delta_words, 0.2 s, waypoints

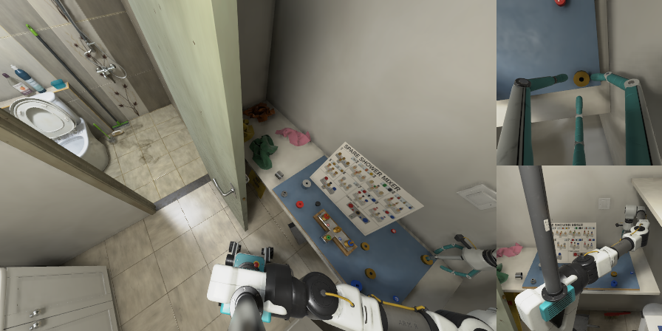R 875 900 17, -1 100 1, 99 1 -11, 54, tips 0 -33 199, 29 17 200, -29 17 199. Base. Camera 1832, -1 86 51, 100 1 0

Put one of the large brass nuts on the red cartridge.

R right 8 down 19 near 1 tipnear 1 ccw 6 open 1t500500500i500501500m500500500 B500500500
